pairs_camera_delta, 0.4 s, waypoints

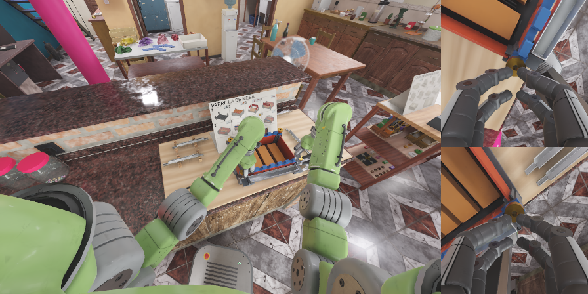R 382 56 690, -2 66 75, 95 25 -19, 5, tips 18 -11 147, 18 11 147, -18 10 147, -18 -10 147. L 87 108 648, -4 65 76, 64 60 -48, 5, tips 18 11 147, 18 -11 146, -18 -11 146, -18 11 147. Base. Camera 1663, 0 -63 -78

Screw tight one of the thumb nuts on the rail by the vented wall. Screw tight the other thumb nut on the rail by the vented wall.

R: position x=+4 y=+8 z=+8 rotation rx=+0.1 ry=-6.5 rz=-8.1 grip=-1 thumb thumb_x=+0 thumb_y=+0 thumb_z=+0 index index_x=+0 index_y=+0 index_z=+0 middle middle_x=+0 middle_y=+0 middle_z=+1 ring ring_x=+0 ring_y=+0 ring_z=+1 | L: position x=+2 y=+10 z=+7 rotation rx=+0.1 ry=-6.8 rz=-8.6 grip=+1 thumb thumb_x=+0 thumb_y=+0 thumb_z=+0 index index_x=+0 index_y=+0 index_z=+1 middle middle_x=+0 middle_y=+0 middle_z=+1 ring ring_x=+0 ring_y=+0 ring_z=+0 | base forward=+0 left=+0 turn_left=+0.0
